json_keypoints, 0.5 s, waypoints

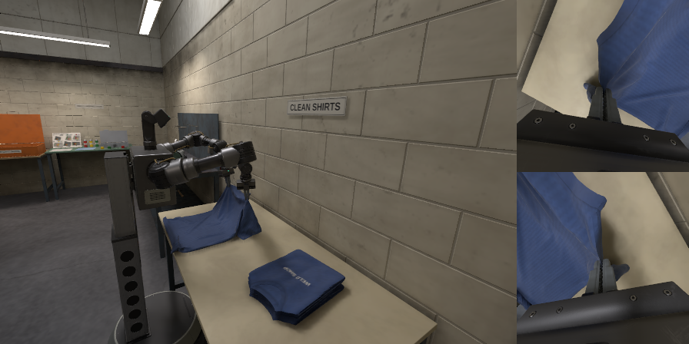R 553 -154 218, 14 14 -98, 89 -45 6, 3. L 560 143 219, 12 -14 -98, -94 -32 -7, 4. Base. Camera -84 -1366 722, 49 84 -24, 86 -50 2
{"right": {"points": [536.6, -170.3, 335.8, 542.6, -148.7, 217.4, 563.0, -158.9, 218.7]}, "left": {"points": [545.1, 159.5, 337.0, 548.8, 139.0, 218.2, 571.0, 146.7, 219.9]}, "base": [0.0, 0.0, 0.000]}

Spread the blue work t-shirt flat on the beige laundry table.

{"right": {"points": [481.6, -175.0, 435.6, 490.9, -146.7, 318.7, 513.6, -157.7, 320.6]}, "left": {"points": [488.7, 167.0, 437.3, 495.7, 140.1, 319.8, 520.1, 148.6, 322.2]}, "base": [0.1, 0.0, 0.000]}
